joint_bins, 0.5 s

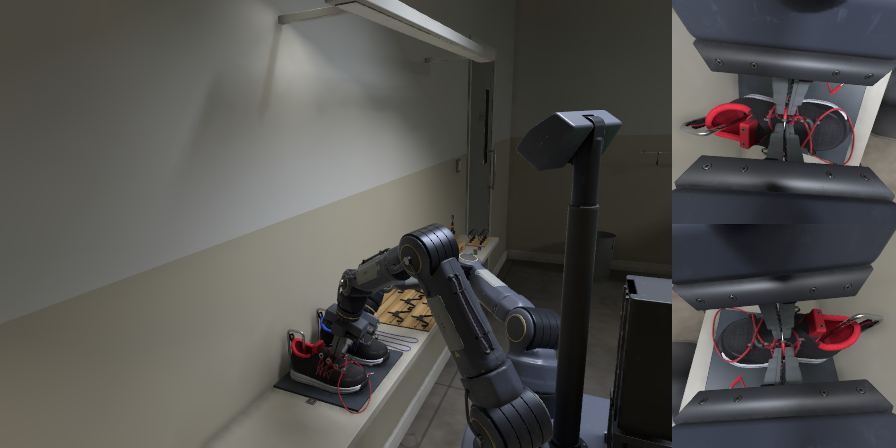R joints 42 67 80 98 -63 50 -52, 540 -47 90, 25 68 -69, 94 0 34, 4. L joints -41 41 -15 88 -21 44 -50, 536 -9 103, 34 -4 -94, -94 0 -34, 2. Torso joints 470. Base. Camera -27 975 719, 47 -85 -23, -88 -48 -4

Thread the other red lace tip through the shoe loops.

129 126 130 129 130 129 128 43 129 125 128 130 128 128 126 0 128 128 128 128
